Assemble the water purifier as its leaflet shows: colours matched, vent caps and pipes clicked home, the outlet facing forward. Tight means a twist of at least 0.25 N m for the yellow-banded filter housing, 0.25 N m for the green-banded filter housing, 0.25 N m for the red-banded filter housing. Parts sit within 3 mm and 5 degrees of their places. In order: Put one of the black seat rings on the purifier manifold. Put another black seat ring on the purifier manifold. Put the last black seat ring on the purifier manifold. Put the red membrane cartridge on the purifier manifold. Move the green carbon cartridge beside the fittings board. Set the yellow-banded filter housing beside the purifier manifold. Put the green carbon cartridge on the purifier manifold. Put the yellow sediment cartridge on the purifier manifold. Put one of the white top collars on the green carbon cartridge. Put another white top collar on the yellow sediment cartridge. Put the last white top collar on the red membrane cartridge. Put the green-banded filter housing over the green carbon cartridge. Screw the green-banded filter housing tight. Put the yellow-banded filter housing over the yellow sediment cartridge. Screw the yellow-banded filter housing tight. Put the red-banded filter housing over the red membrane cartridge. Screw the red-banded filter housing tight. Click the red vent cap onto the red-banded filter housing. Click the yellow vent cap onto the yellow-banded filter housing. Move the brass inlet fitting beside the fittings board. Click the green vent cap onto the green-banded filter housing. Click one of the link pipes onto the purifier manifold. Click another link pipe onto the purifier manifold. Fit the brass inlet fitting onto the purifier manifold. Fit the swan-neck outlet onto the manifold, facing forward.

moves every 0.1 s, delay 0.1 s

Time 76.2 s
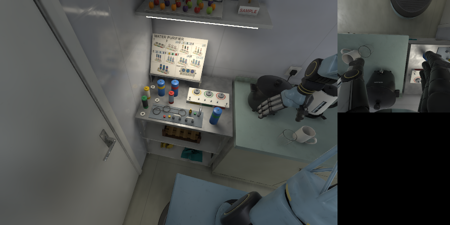C553 R645661367500600500403500525152t500408676i530590678m500590678r470590678e609516288

hold
Ri500503499r500503499
Ri500513494r500513494
Ri500520490r500520490
Ri500528483r500528483
Ri500522485r500522485
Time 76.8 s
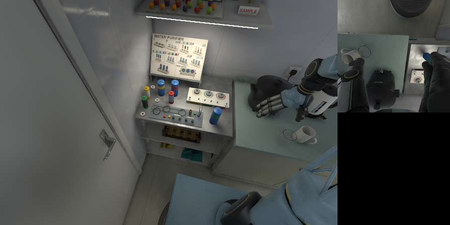C553 R645661367500600500403500525152t500408676i530605671m500590678r470605671e609516288

Ri500512491r500512491
Ri500506494r500506494
hold
Ri500503497r500503497
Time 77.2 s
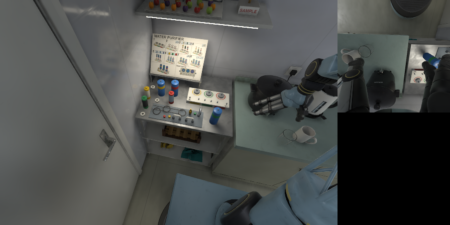C553 R645661367500600500403500525152t500407676i530622660m500590678r470622660e609516288

Ri500503497r500503497 B505500502
Ri500503497r500503497 B516500506
Ri500503497r500503497 B531500512
Ri500503497r500503497 B544501517
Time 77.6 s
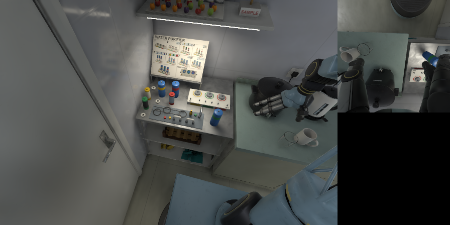C553 R645661368500600501403500525152t500407676i530619662m500590678r470619662e609516286

Ri500503497r500503497 B552501520
Ri500503497r500503497 B555501519
Ri500503497r500503497 B553501519
Ri500504497r500504497 B546501517
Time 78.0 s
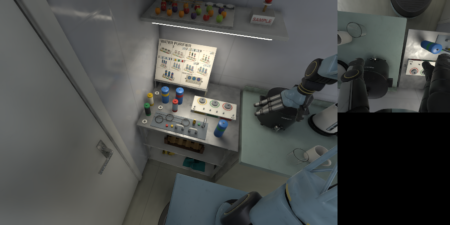C553 R645661367500600500403500525152t500407676i530617664m500590678r470617664e609516284

B535500513
B520500507
Ri500505496r500505496
Ri500505496r500505496
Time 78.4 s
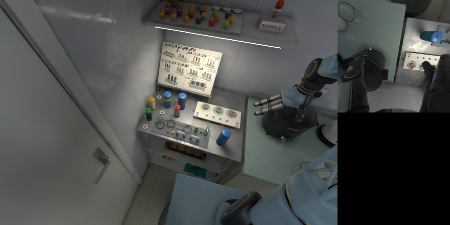C553 R645662367500600500403500525152t500407676i530620661m500590678r470620661e609516287

Ri500504496r500504496
hold
Ri500503497r500503497
Ri500503497r500503497
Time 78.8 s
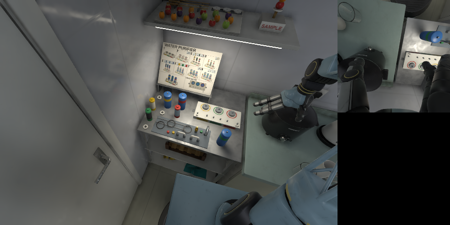C553 R645661367500600500403500525152t500407676i530621660m500590678r470621660e609516287

hold
hold
R500502500
R500508500i500503497r500503497e500508500
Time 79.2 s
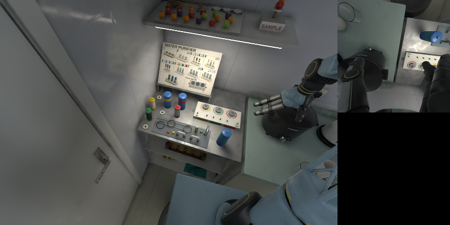C553 R645661367500600500403500525152t500407676i530621661m500590678r470621661e609516288

R500516500e499517499
R500522500e500522500
R500526500i500503497r500503497e502523502
R500526500e502523502
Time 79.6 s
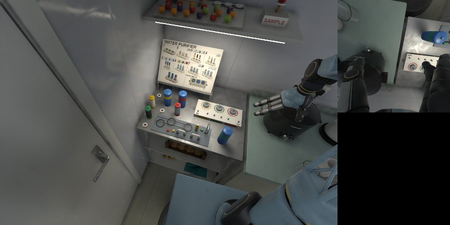C553 R645662367500600500403500525152t500407676i530619662m500590678r470619662e609515288

R500523500i500503497r500503497e500522500
R500520500i500503497r500503497e500521500
R500520499i500503497r500503497e500520500
R500516500i500503497r500503497e498518498
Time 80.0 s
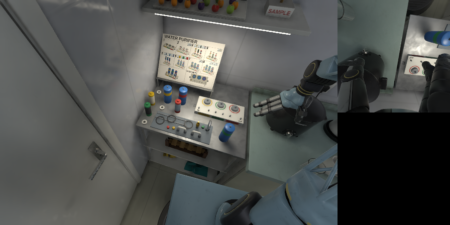C553 R645663368500600500403500525152t500407676i530617663m500590678r470617663e610516288

R500508500e497513497
Ri500505496r500505496
R500500500i500506495r500506495
hold
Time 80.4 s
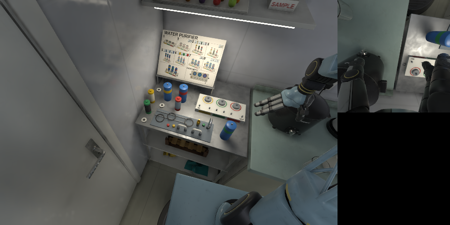C553 R646661367500600500403500525152t500407676i530617664m500590678r470617664e609516288

Ri500505496r500505496
R499500500t500501500i500506494r500506494
R493499502500502500500t500504500m500496500
R484497506500505500500t500507500m500493500
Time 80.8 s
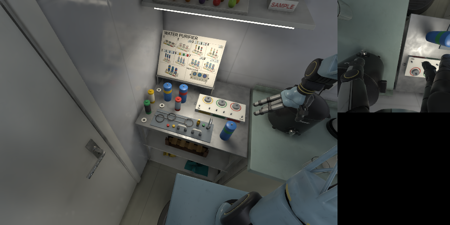C553 R645661367500600500403500526152t500408676i530622659m500590678r470622659e609516288

R471497511501508500500t500509500m500490500
R459501515501511500500t500510500m500490500
R453505517501514500500t500510499m500490499
R450507518501514500500t500508499m500490499
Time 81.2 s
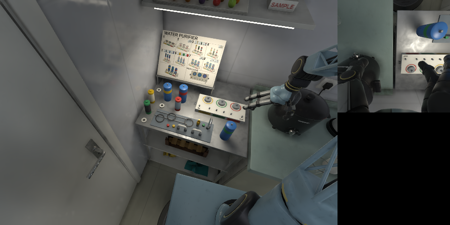C553 R631661373500600501408500539135t500419676i530624657m500578679r470624657e603515290

R450507519502514500500t500507499m500490499
R450508518502514500500t500506500m500489500
R451508518502514500500t500507500m500489500
R450508517502514500500t500508500m500488500
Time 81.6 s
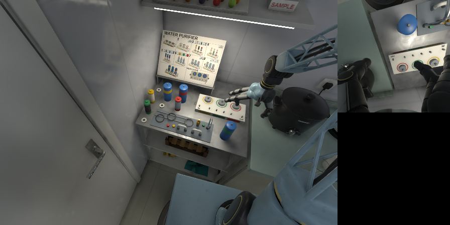C553 R609665381501600504419499559114t500427676i530624657m500565678r470624657e594514297

R449508516501514501500t500508500m500489500
R449508516502514501500t500509500m500489500
R450509515502514501500t500509500m500489500
R448508512502514501500t500509500m500488500
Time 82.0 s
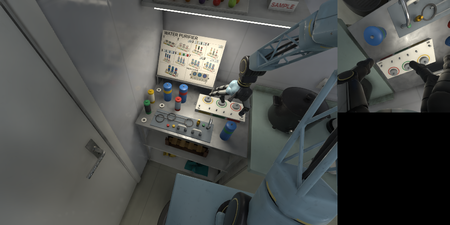C553 R587668388502600506434497575092t500436676i530624657m500551678r470624657e584515304

R448508511502514501500t500509500m500488500
R448509510502514501500t500509500m500495500
R448509509502514501500t500509500m500495500
R448508507502514501500t500510500m500496500
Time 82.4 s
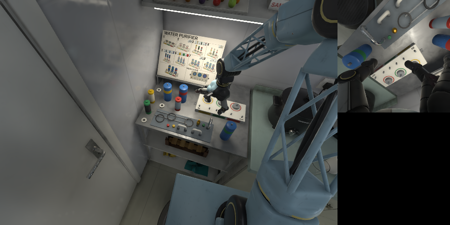C553 R564672392502600508453494588071t500446676i530624657m500540678r470624657e572516310

R448508505502515501500t500511500
R447508504502515501500t500511500
R447508503502514501500t500504499i500499501m500492499r500499501
R447508501502514501500t500501500i500501500m500500501r500501500
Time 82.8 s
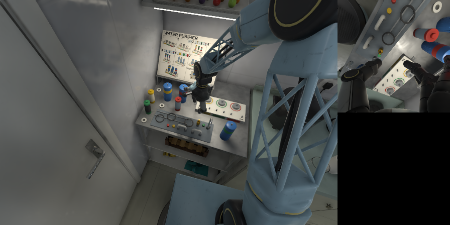C553 R540676395503600509474492596056t500457676i530624657m500537678r470624657e558518315

R447508500502514501500t500502500m500501500
R447508500502514501500t500503500
R447509499502513502500t500504500i500499501r500499501
R448511499503513502500
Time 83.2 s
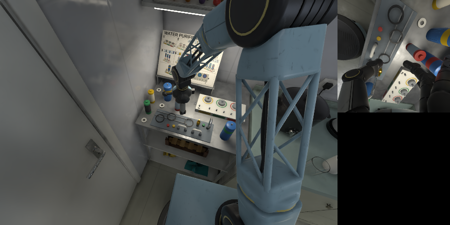C553 R517679395503599511496489599054t500459676i530626656m500536678r470626656e542521318

R449514500503514501500
R449517499502513501500
R455523499502511502500
R463529499502510502500
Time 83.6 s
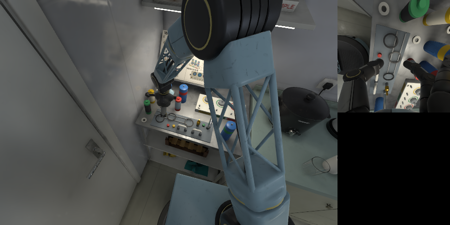C553 R495686394504599513516486598052t500461676i530625657m500536678r470625657e525527319

R475529500501507501500
R487524500
R497514500
R501505499501500501500
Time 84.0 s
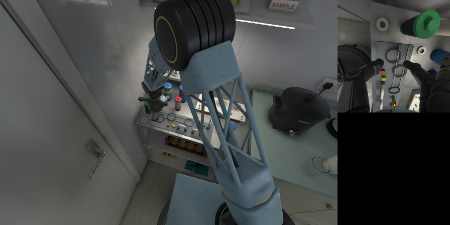C553 R485698394504599514525486596052t500461676i530625657m500536678r470625657e513535323

hold
hold
hold
hold
R501507502
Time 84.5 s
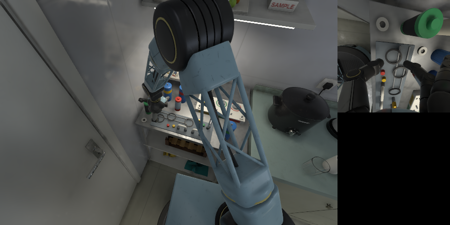C553 R485698394503599514525485596052t500461676i530625657m500536678r470625657e512536324

R503515504500500499500
R504519504
R503519502501500499500
R502515501
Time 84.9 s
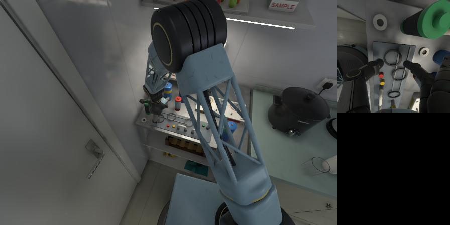C553 R486704395504599514525485596052t500461676i530625657m500536678r470625657e511539327

R500511500
hold
hold
R500502500
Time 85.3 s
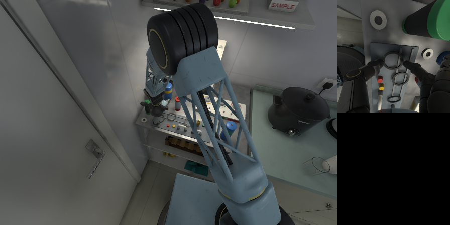C553 R487708396505599515525484596051t500462676i530625657m500536678r470625657e508542329

hold
Rt500501500m500499500
Rt500505500m500495500
Rt500508500m500492500
Rt500511500m500489500
Rt500501500m500499500
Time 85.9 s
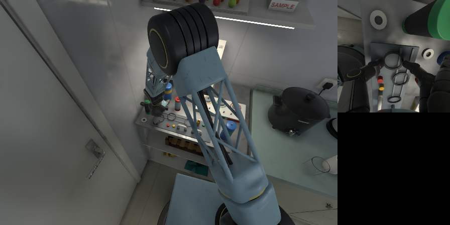C553 R487708396505599515525485596045t500465675i530625657m500533678r470625657e509542329

Rt500503499i500498501m500493498r500498501
Rt500506499i500494505m500488497r500494505
Rt500507499i500493506m500487497r500493506
R500500499i500492506r500492506
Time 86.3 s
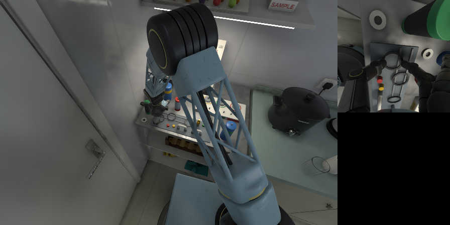C553 R487708396505599515525484596037t500469675i530622659m500529677r470622659e508542328

R500496500i500492506r500492506
R500492500i500492506r500492506
R501493500t500507498i500492505r500492505
Ri500492505r500492505
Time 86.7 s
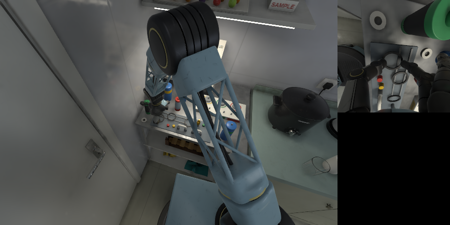C553 R487707396505599515525484596036t500469676i530613666m500528678r470613666e509541328

R500499500i500492505r500492505
Ri500492505r500492505
Ri500492504r500492504
hold
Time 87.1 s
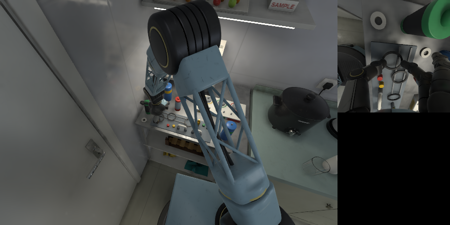C553 R487706396505599515525484596036t500469676i530603672m500528678r470603672e509541327

R500495500
R501485500i500496501r500496501
R504472499
R509462497499500500500
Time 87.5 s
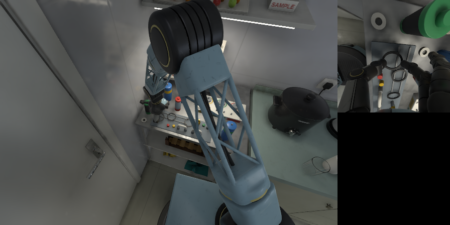C553 R487703396505599515525484596036t500469676i530597675m500528678r470597675e510539326

R516457495
R525458492499500500500
R534466489498500500500e535474482
R542475488
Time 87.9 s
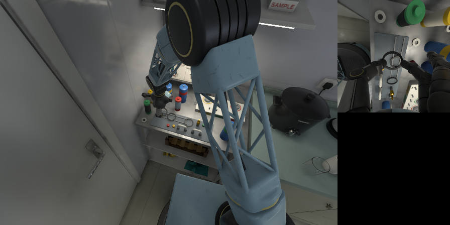C553 R494685394505599515525484596036t500469676i530594676m500528678r470594676e520527317

R547484487497501501500
R548492485
R550498486498500500500
R550501488497500500500
